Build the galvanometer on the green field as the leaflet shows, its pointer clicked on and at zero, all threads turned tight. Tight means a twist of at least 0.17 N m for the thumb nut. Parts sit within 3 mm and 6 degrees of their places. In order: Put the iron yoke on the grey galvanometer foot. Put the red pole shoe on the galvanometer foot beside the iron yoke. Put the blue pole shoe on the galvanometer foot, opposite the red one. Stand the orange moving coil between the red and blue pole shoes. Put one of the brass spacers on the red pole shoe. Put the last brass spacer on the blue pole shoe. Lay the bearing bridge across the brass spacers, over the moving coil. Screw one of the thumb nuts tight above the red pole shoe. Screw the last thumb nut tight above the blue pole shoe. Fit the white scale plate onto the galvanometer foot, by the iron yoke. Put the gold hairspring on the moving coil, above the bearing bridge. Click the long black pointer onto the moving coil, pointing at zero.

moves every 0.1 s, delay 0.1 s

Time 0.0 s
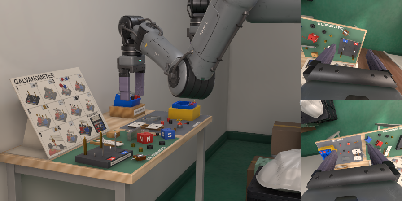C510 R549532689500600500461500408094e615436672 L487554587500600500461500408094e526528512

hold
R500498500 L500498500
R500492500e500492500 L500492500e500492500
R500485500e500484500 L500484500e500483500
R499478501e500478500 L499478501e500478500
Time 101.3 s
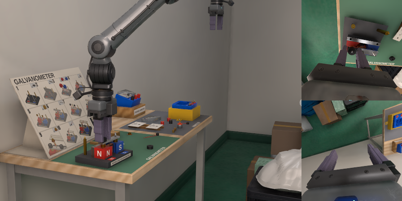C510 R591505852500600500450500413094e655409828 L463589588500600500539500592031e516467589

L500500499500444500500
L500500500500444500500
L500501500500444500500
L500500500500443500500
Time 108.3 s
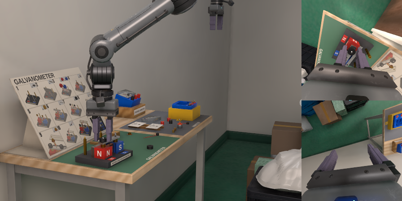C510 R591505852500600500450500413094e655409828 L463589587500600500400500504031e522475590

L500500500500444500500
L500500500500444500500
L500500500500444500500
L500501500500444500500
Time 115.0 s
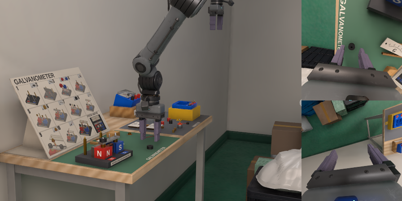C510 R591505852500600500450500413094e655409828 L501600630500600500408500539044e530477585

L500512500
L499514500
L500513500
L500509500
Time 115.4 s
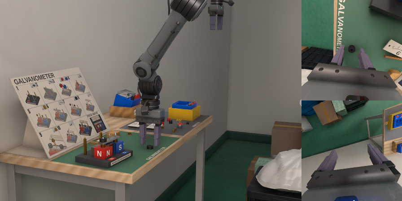C510 R591505852500600500450500413094e655409828 L501605630500600500408500539044e530480587

L500505500
hold
hold
L500499500500500500460
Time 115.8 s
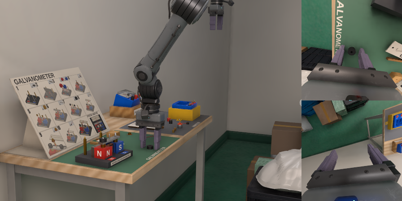C510 R591505852500600500450500413094e655409828 L501608630500600500408500539044e531482589

L500500500500500500460
L500500500500500500460
L500500500
L500500500500500500468
hold
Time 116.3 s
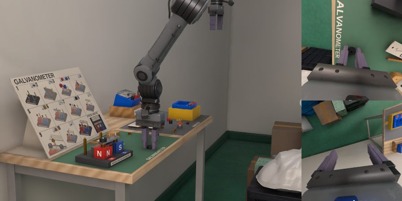C510 R591505852500600500450500413094e655409828 L501608630500600500408500539023e531482589

L500499500
L499493499
L497486498500501500500
L492481493500502500500
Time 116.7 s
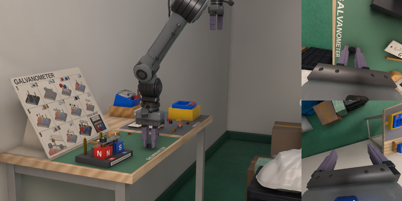C510 R591505852500600500450500413094e655409828 L501606630500600500408500539023e530481588

L487478488500503500500
L479474481500504500500
L472472475500506499500
L468472472500507499500
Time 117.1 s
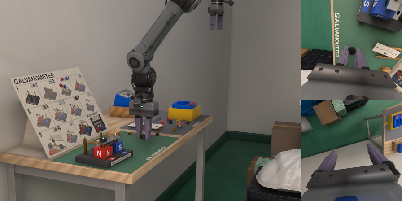C510 R591505852500600500450500413094e655409828 L494595623500600500410499544023e528473583

L467473470500507500500
L467475470500507500500
L468478471500506500500
L472486476500505500500
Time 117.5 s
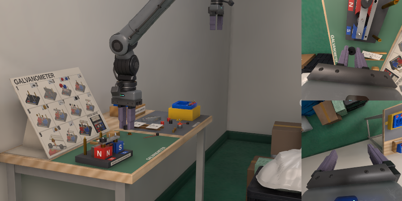C510 R591505852500600500450500413094e655409828 L479584610500600500416500554023e524463580

L479496481500504500500
L489506490
L497511497
L500509500
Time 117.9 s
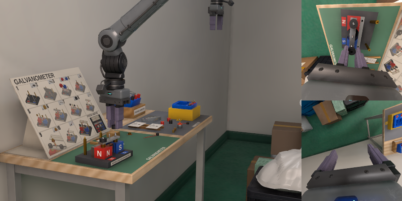C510 R591505852500600500450500413094e655409828 L472583603500600501418500557023e522463581

hold
hold
hold
L500502500499499500500
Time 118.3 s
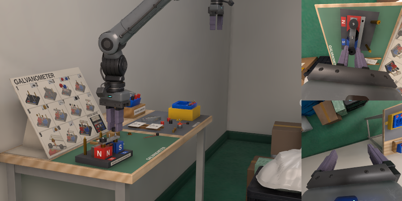C510 R591505852500600500450500413094e655409828 L472585603500600500418500557023e522464582

L500503500499495500500
L500503501500483500500
L500503500500470500500
L501503500500463500500
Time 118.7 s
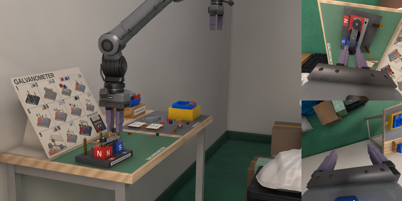C510 R591505852500600500450500413094e655409828 L472586603500600500409500541023e522466583

L501502500500461500500
L500503500500461500500
L500504501500464500500
L500504501500478501500
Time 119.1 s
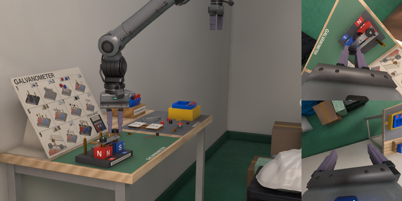C510 R591505852500600500450500413094e655409828 L472586603501600500401501484023e524468583

hold
hold
L500500501500500500500
L500497501500501500500
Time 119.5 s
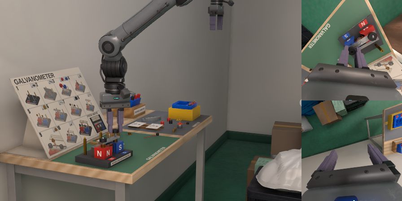C510 R591505852500600500450500413094e655409828 L472586603500600500404500472023e525469583

L500498500500505500500
L500500500500510500500
L500502501500521500500
L500502500500531500500
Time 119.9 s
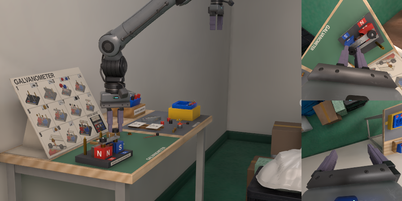C510 R591505852500600500450500413094e655409828 L472586604500600500401500483023e525468582

L500502500500535500500
L500502500500536500500
L500502500500536500500
L500501500500533500500
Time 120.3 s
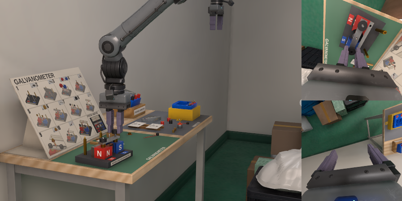C510 R591505852500600500450500413094e655409828 L472587604500600500407500536023e523467583

L499501500500520500500
hold
L500500500
L500500500500500500500
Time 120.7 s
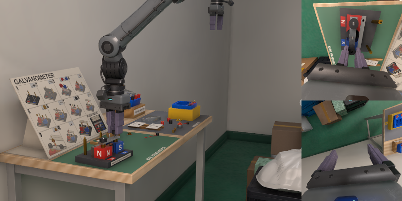C510 R591505852500600500450500413094e655409828 L472587604500600500418500557023e522466583

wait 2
L500503500
L500505500500504500500
L500504500500522500500
L500501500500541500500
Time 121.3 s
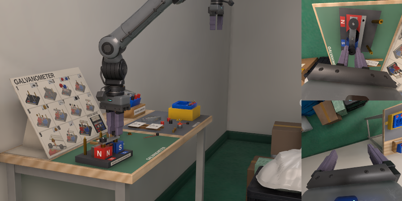C510 R591505852500600500450500413094e655409828 L472588603500600500420500559023e522467584

L499501500500550500500
L499501500500551500500
L499501500500551500500
L499501500500552500500
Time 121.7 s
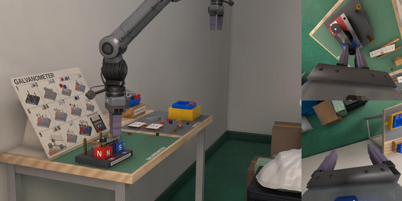C510 R591505852500600500450500413094e655409828 L472588603500600500476500597023e520465584

L499501500500552500500
L499501500500552500500
L499501500500551500500
L499501500500551500500
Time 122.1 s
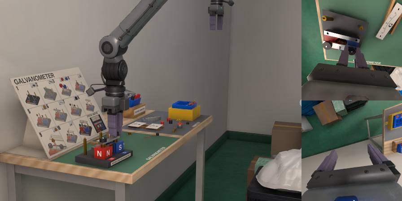C510 R591505852500600500450500413094e655409828 L472588603500600500552500585023e518463585

L499501500500552500500
L499501500500548500500
L499501500500530500500
hold
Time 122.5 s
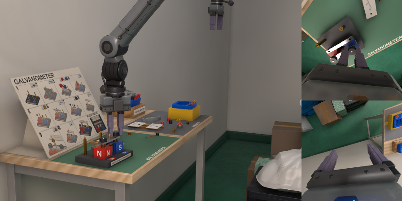C510 R591505852500600500450500413094e655409828 L472589603500600500597500526023e516461586

hold
hold
L499501500500500500510
L499501500500500500507
hold
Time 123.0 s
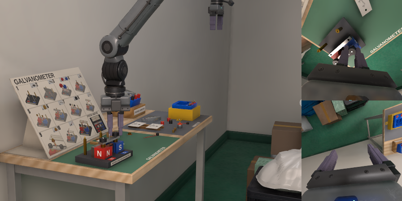C510 R591505852500600500450500413094e655409828 L472589603500600500599500517023e516461586

hold
hold
L501500501
L501499500500487500500
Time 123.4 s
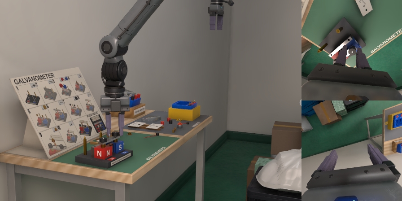C510 R591505852500600500450500413094e655409828 L472589603500600500599500517030e516461586

L500500500500464500500
L500500500500449500500
L501500500500444500500
L500500499500443500500
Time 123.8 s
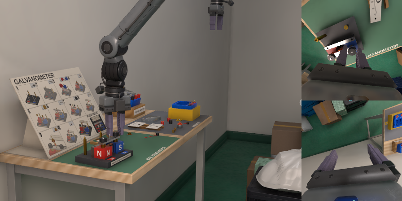C510 R591505852500600500450500413094e655409828 L472589604500600500581500559030e517462585

L500500500500444500500
L500500500500444500500
L500500500500444500500
L500500500500444500500
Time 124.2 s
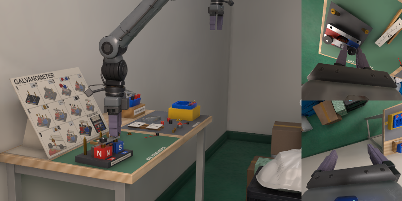C510 R591505852500600500450500413094e655409828 L472589603500600500508500600030e519464585

L500500501500444500500
L500500500500444500500
L500500500500444500500
L500500500500444500500
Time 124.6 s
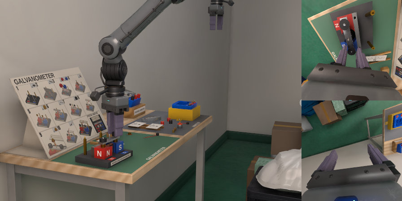C510 R591505852500600500450500413094e655409828 L472588603500600500430500572030e521467584

L500500500500444500500
L500500500500443500500
L500500500500444500500
L500500500500444500500
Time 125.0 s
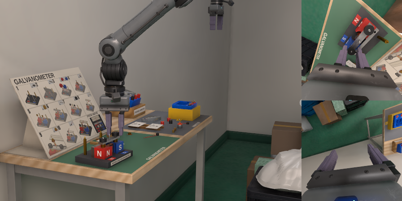C510 R591505852500600500450500413094e655409828 L472588603500600500400500494030e524470584

L500500499500444500500
L500500500500444500500
L500500501500444500500
L500500501500444500500
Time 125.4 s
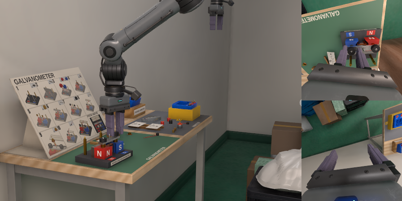C510 R591505852500600500450500413094e655409828 L472588603500600500439500421030e528474584

L501500500500444500500
L500500500500456500470
L500501500500479500500
hold
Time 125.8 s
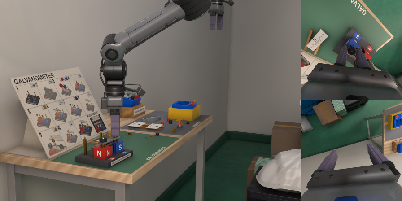C510 R591505852500600500450500413094e655409828 L472588604500600500513500401030e532479586

L500500500
hold
hold
L500500500500513500500
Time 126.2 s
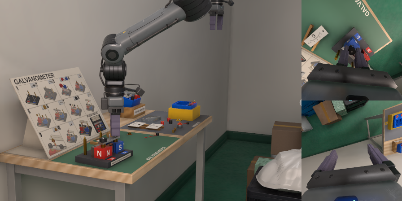C510 R591505852500600500450500413094e655409828 L472588603500600500517500401023e532480586

L500500500500535500500
L500500500500551500500
L500500500500556500500
L500500500500556500500
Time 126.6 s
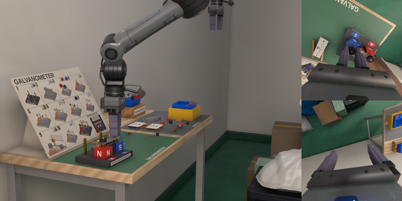C510 R591505852500600500450500413094e655409828 L472588603500600500472500404023e530477585

L500500500500556500500
L500500500500556500500
L500500500500556500500
L500500500500557500500
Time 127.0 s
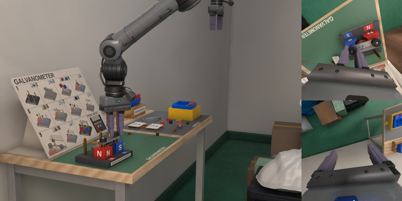C510 R591505852500600500450500413094e655409828 L472589604500600500409500458023e526472584

L500500500500556500500
L499500499500556500500
L499500499499556500500
L499500500500556500500
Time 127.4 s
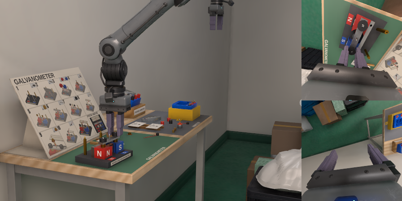C510 R591505852500600500450500413094e655409828 L472589604500600500409500542023e523468584

L499500500500556500500
L499500500500557500500
L499500500500556500500
L499500500500556500500
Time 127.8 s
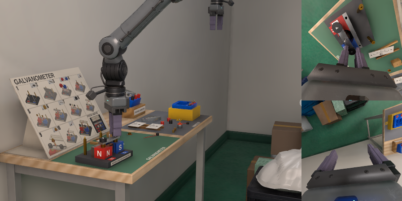C510 R591505852500600500450500413094e655409828 L472589603500600500472500596023e520465584

L499500500500556500500
L499500500500556500500
L499500500500557500500
L499500500500557500500
